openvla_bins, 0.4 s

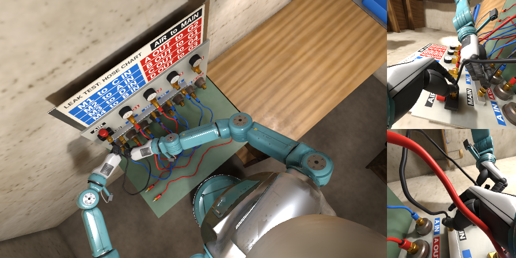R -281 92 1071, -65 -13 75, -72 39 -57, 13, tips 16 27 124, 15 67 126, 7 43 74. L -318 79 978, -16 -54 83, -68 66 30, 0, tips 16 -39 124, 18 -56 126, 7 -45 63. Base. Camera 2104, 0 -25 -97

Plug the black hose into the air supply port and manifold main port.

128 127 128 114 141 134 31 128 128 128 128 128 128 128 128 128 140 135 126 125 134 132 0 128 128 128 128 128 128 128 128 128 128 128 128
